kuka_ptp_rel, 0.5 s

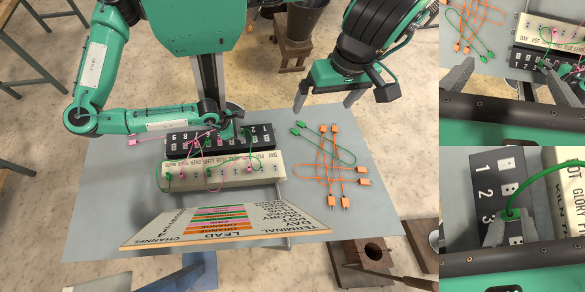R joints 71 20 -100 113 61 -49 9, 421 114 93, 2 56 -83, 100 -2 1, 24. L joints 120 52 -102 105 110 -97 52, 544 279 416, 0 0 -100, 0 -100 0, 110. Torso joints 690. Camera 818 36 818, -44 -2 -90, 9 99 -7

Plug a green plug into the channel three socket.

R: PTP_REL {A1 -2.05, A2 0.42, A3 -0.26, A4 -1.22, A5 -1.54, A6 2.72, A7 -1.14}
R: GRIP(0.0)
